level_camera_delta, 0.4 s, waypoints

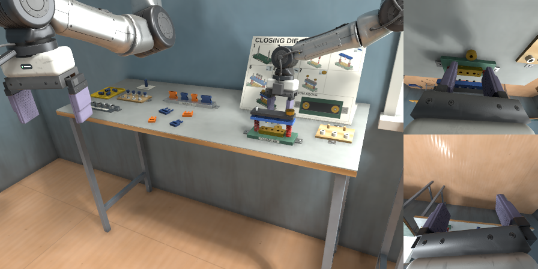R -265 185 470, 0 100 0, -99 0 16, 94. L 231 427 952, -11 98 -18, 84 0 -55, 52. Base. Camera 1304, -4 47 88, 100 8 0

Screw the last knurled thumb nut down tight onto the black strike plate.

R500500500 L500509500499497501500 B500500500
